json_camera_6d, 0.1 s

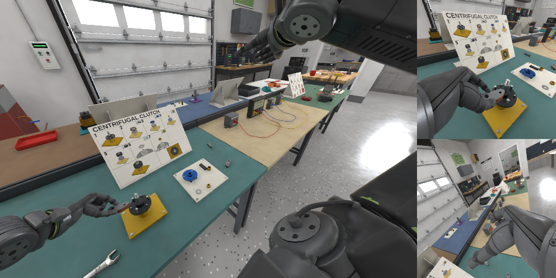R 111 -241 388, -62 2 78, 71 -40 58, 81, tips 13 -10 103, 18 89 104, 3 90 105, -11 90 102, -24 88 86. L -296 216 435, 61 48 62, 40 49 -77, 6, tips 13 -26 104, 13 -53 105, 5 -36 56, -8 -33 51, -17 -33 46. Base. Camera 543, 0 -84 -55
{"right": {"position": [0.111, -0.241, 0.388], "rotation": [-0.327, -0.914, -0.239, 0.710, -0.405, 0.576], "gripper": 0.081, "thumb": [0.013, -0.010, 0.103], "index": [0.018, 0.089, 0.104], "middle": [0.003, 0.090, 0.105], "ring": [-0.011, 0.090, 0.102], "little": [-0.024, 0.088, 0.086]}, "left": {"position": [-0.296, 0.216, 0.435], "rotation": [0.683, -0.722, -0.110, 0.397, 0.493, -0.774], "gripper": 0.006, "thumb": [0.013, -0.026, 0.104], "index": [0.013, -0.053, 0.105], "middle": [0.005, -0.036, 0.056], "ring": [-0.008, -0.033, 0.051], "little": [-0.017, -0.033, 0.046]}, "base": [0.000, 0.000, 0.000]}

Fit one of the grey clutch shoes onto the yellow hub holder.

{"right": {"position": [0.112, -0.241, 0.388], "rotation": [-0.328, -0.914, -0.239, 0.710, -0.405, 0.576], "gripper": 0.081, "thumb": [0.013, -0.010, 0.103], "index": [0.018, 0.089, 0.104], "middle": [0.003, 0.090, 0.105], "ring": [-0.011, 0.090, 0.102], "little": [-0.024, 0.088, 0.086]}, "left": {"position": [-0.242, 0.205, 0.430], "rotation": [0.608, -0.794, -0.021, 0.565, 0.451, -0.691], "gripper": 0.000, "thumb": [0.015, -0.041, 0.099], "index": [0.016, -0.038, 0.100], "middle": [0.005, -0.036, 0.056], "ring": [-0.008, -0.034, 0.051], "little": [-0.017, -0.033, 0.046]}, "base": [0.000, 0.000, 0.000]}
